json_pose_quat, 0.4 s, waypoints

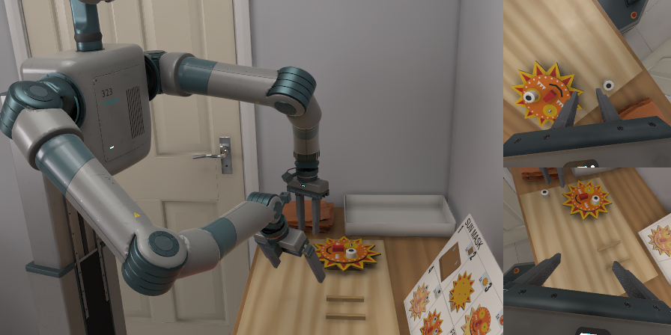R 531 110 126, 13 49 -86, 97 -25 0, 128. L 456 432 86, 0 0 -100, -95 31 0, 44. Base. Camera 968 -1095 861, -39 86 -33, 92 40 -5
{"right": {"position": [0.531, 0.110, 0.126], "rotation": [0.162, -0.763, -0.591, -0.208], "gripper": 0.128}, "left": {"position": [0.456, 0.432, 0.086], "rotation": [0.002, -0.587, 0.810, -0.001], "gripper": 0.044}, "base": [0.000, 0.000, 0.000]}

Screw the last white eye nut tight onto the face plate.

{"right": {"position": [0.532, 0.110, 0.126]}, "left": {"position": [0.403, 0.451, 0.078], "rotation": [0.000, -0.884, 0.467, -0.003]}}
